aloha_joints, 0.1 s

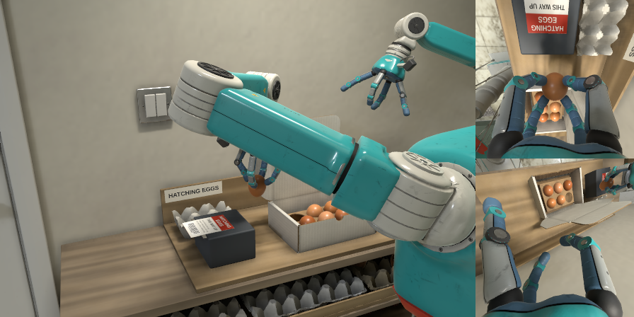R joints 96 57 -57 88 117 -85 35, 489 -130 1169, 6 49 -87, 91 33 25, 126, tips 0 -90 114, 20 0 123, 0 92 112, -20 0 123. L joints 108 64 -93 101 -72 79 93, 482 234 1035, 8 0 -100, 79 62 7, 33, tips 0 25 122, 25 0 122, 0 -22 121, -22 0 121. Torso joints 415. Camera -304 722 1387, 83 -46 -31, -49 -87 -3
[1.879, 1.117, -1.627, 1.761, -1.258, 1.385, 1.631, 0.27, 0.000, 0.025, 0.122, 0.025, 0.000, 0.122, 0.000, -0.022, 0.121, -0.022, 0.000, 0.121, 1.676, 0.998, -0.990, 1.529, 2.044, -1.491, 0.604, 1.00, 0.000, -0.090, 0.114, 0.020, 0.000, 0.123, 0.000, 0.092, 0.112, -0.020, 0.000, 0.123, 0.415]

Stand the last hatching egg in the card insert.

[1.882, 1.009, -1.615, 1.782, -1.281, 1.343, 1.762, 0.15, 0.000, 0.017, 0.119, 0.013, 0.002, 0.118, 0.000, -0.012, 0.117, -0.012, 0.002, 0.117, 1.676, 0.998, -0.989, 1.530, 2.044, -1.490, 0.604, 1.00, 0.000, -0.091, 0.114, 0.020, 0.000, 0.123, 0.000, 0.092, 0.112, -0.020, 0.000, 0.123, 0.415]
